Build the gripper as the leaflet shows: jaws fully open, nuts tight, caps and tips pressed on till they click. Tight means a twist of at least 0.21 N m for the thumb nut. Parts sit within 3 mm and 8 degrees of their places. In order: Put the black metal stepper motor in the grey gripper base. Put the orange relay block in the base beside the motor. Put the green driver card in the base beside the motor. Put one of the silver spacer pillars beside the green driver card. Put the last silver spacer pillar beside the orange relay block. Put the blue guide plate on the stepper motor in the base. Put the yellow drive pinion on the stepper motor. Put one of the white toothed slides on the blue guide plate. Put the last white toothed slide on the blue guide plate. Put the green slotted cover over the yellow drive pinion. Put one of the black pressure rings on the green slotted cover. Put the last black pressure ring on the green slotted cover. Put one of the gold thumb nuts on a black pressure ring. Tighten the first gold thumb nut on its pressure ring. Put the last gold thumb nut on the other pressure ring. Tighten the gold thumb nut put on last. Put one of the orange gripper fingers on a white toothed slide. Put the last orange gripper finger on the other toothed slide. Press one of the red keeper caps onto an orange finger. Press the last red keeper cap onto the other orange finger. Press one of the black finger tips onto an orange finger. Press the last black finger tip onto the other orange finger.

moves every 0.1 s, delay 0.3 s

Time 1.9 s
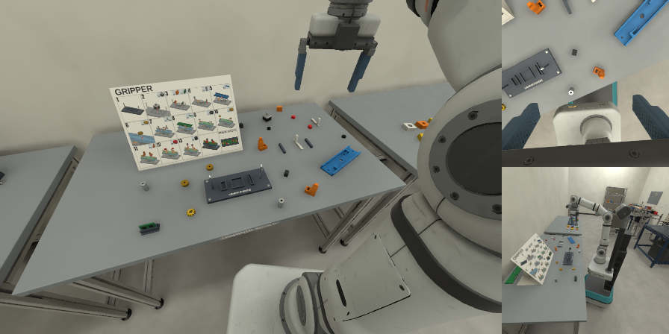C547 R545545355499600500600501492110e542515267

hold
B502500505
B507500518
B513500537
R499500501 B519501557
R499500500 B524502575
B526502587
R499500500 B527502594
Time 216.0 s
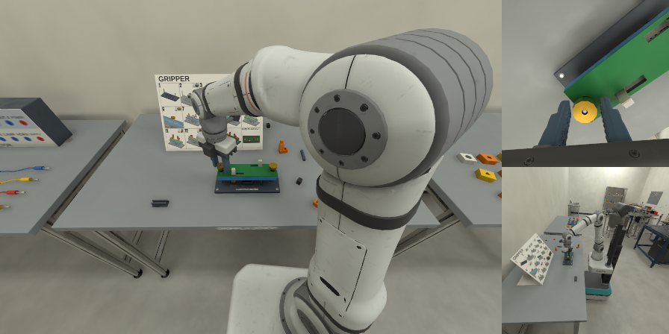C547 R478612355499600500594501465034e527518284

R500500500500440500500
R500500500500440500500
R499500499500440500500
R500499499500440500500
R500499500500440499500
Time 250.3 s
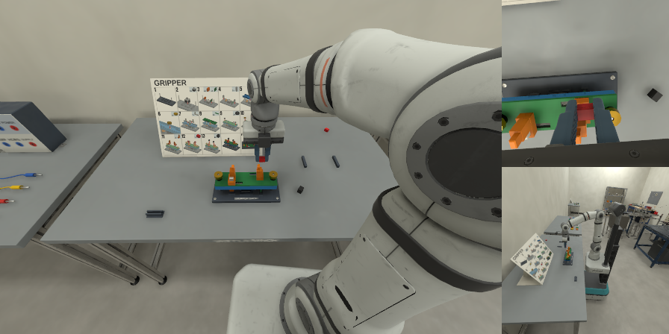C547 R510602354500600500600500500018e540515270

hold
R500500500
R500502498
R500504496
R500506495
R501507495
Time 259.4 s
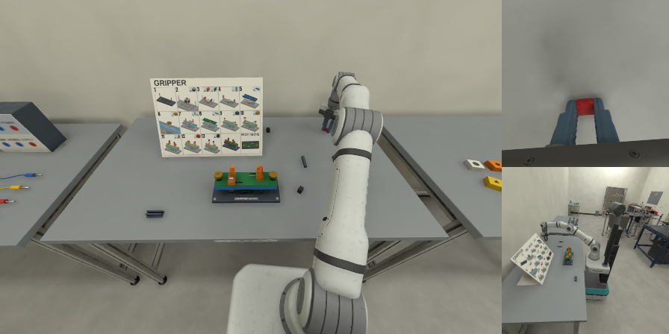C547 R597632435500600501565501424018e568565346

R469487472500494500500
R464485468500493500500
R462484466499492500500
R461484465499491500500
R460484464499491501500
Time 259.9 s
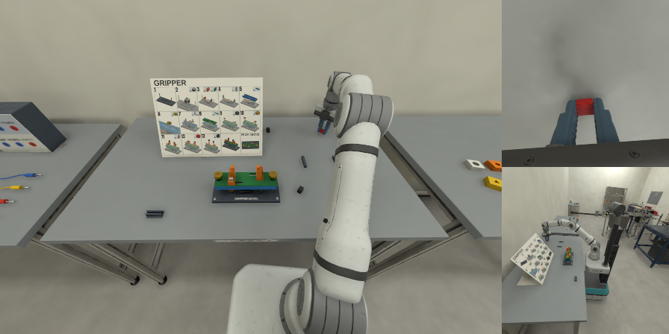C547 R585627424500600501570501429018e560547334

R460483464500491501500
R460483465500491500500
R461484465499490500500
R461484465499490500500
R461484465499490501500
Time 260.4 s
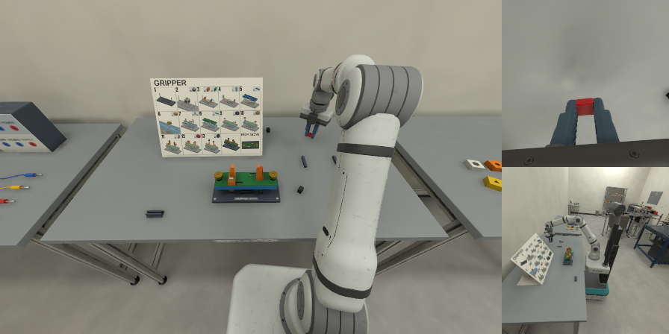C547 R563619406500600501581501441018e549530316

R460484465500490501500
R460484466500490500500
R460484465499490500500
R461484465499490500500
R461484465499490501500
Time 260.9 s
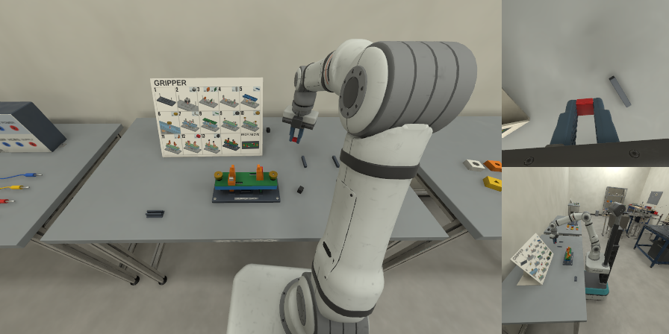C547 R542610387500600501590501457018e541521297

R460484465499490501500
R460484465500490500500
R460484466500490500500
R460484465499491501500
R461484465499491501500
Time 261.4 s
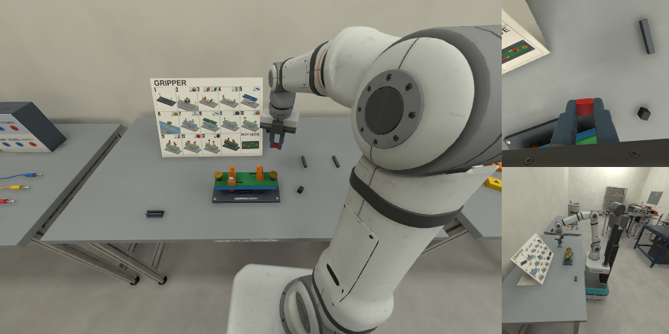C547 R521602369500600501597500475018e538516279

R461484465500491500500
R461487466500492500500
R463493469499493501500
R470505475499494501500
R479516483499495500500
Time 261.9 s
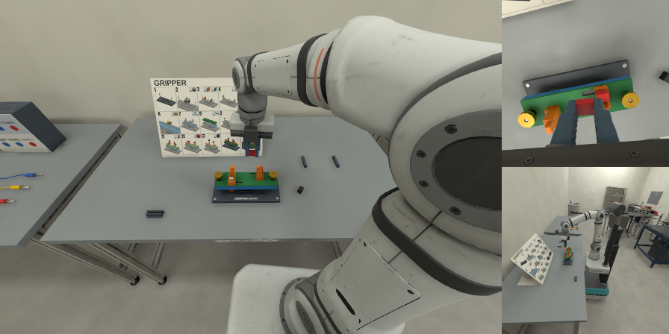C547 R498594348500600501600500493018e540515267

R488521491
R495520497
R499512499500500501500
hold
hold
